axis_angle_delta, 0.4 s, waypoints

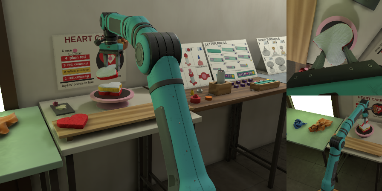R 912 -97 199, -1 0 -100, 82 57 -1, 56. Camera -282 360 460, 84 -45 -30, -47 -88 -1

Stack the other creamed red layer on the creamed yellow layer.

position: 1.6 -0.6 0.0; rotation: 0.03 -0.07 1.00 0.9; gripper: 5.6
